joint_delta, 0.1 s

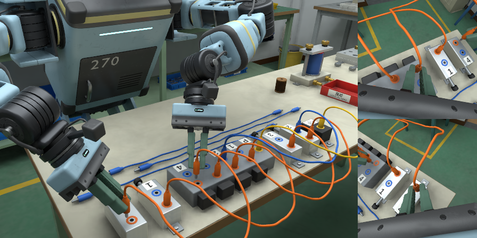R joints 126 57 -101 93 103 -43 -18, 639 -261 884, 44 48 -76, 74 -67 0, 12. L joints 128 11 -103 87 67 -48 49, 619 -79 883, 49 -40 -77, -63 -78 0, 12. Torso joints 340. Base. Camera 1042 -428 1274, -72 51 -47, 58 82 1

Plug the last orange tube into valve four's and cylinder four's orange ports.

R496499498505492507508489 L497506499503497503499488 B500500500
